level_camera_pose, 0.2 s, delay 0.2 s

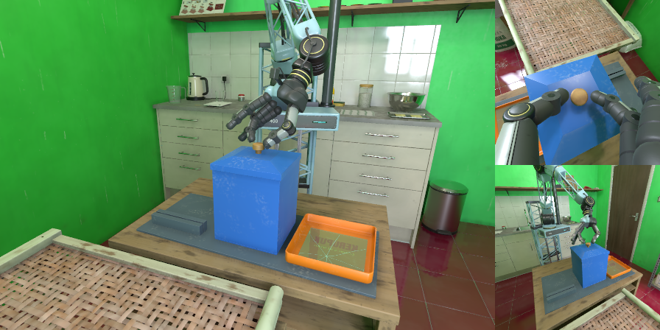R 39 187 761, -53 74 -42, -66 -5 75, 35, tips 0 -26 175, 30 99 174, 0 32 177, -30 98 175. Camera 470, 0 33 95, 100 0 0
R510547440447574458434495575035t500500500i500500500m500500500r500500500

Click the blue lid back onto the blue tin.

R510538441447574458434495575072t500479500i500525484m500516500r500525483
